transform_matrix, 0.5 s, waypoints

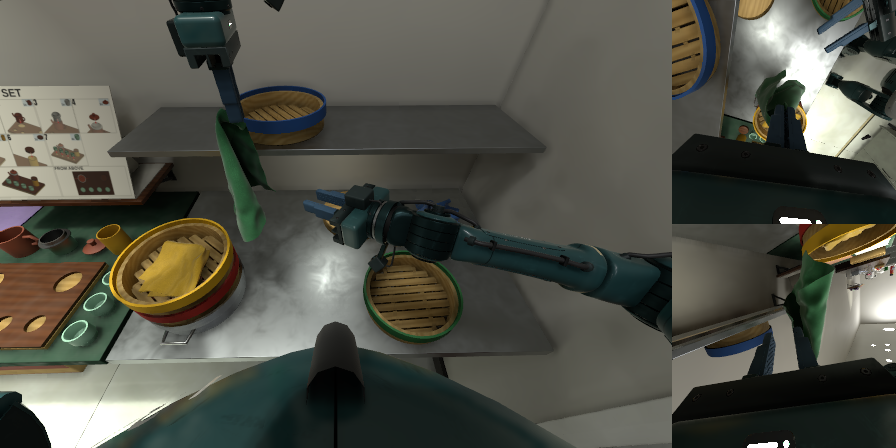R 458 35 313, 56 81 -17, -82 57 -1, 27. L 502 156 456, 0 -1 -100, -99 -15 0, 3. Base. Head 0 46. Camera 110 0 611, 70 0 -72, 0 -100 0
right matrix: -0.089 -0.823 0.561 0.458 -0.149 0.568 0.809 0.035 -0.985 -0.012 -0.173 0.313; gripper: 0.027
left matrix: 0.154 -0.988 0.003 0.502 -0.988 -0.154 -0.005 0.156 0.006 -0.003 -1.000 0.456; gripper: 0.003
base: 0.000 0.000 0.000
head: -0.001 0.800

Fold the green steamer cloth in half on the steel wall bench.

right matrix: -0.091 -0.822 0.562 0.467 -0.151 0.569 0.808 0.049 -0.984 -0.011 -0.176 0.310
left matrix: 0.150 -0.989 0.004 0.502 -0.989 -0.150 -0.005 0.156 0.005 -0.003 -1.000 0.456; gripper: 0.004
head: 0.002 0.798
